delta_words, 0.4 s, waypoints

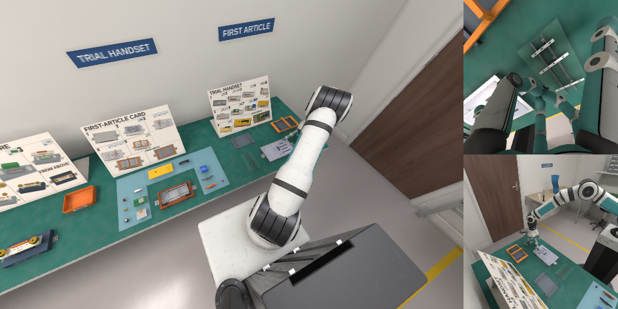R 441 781 668, -4 100 0, 42 1 -91, 2, tips 0 -8 133, 109 -35 133, 6 7 133, -7 8 133, -109 -35 133. Base. Camera 817, 0 82 57, 100 0 0

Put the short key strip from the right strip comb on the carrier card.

R left 92 down 1 near 15 tipnear 1 ccw 5 tipright 1 close 2t500502499i501500499m498499499r502497498l500500500 B500500500
